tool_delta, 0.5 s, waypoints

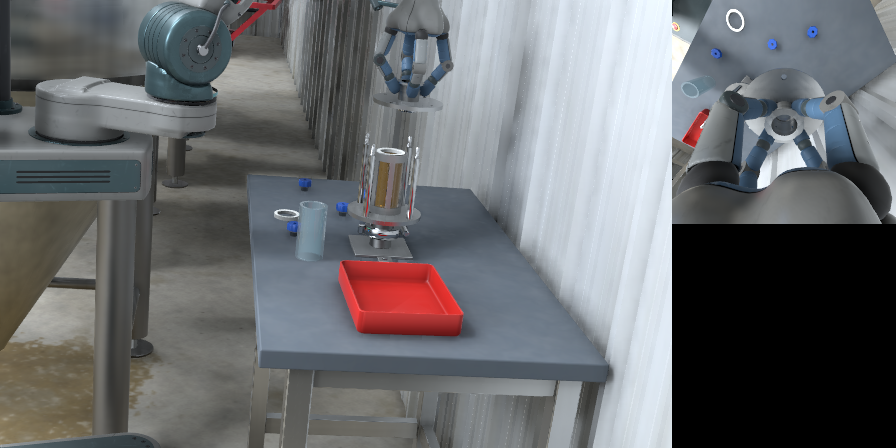R 163 315 1784, -1 100 0, 99 1 10, 32, tips 0 -25 156, 26 0 156, 0 26 156, -25 0 156. Camera 577, 3 31 95, 100 -10 0

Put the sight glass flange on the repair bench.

R537515646499500500485t500521489i467500481m500467481r531500481
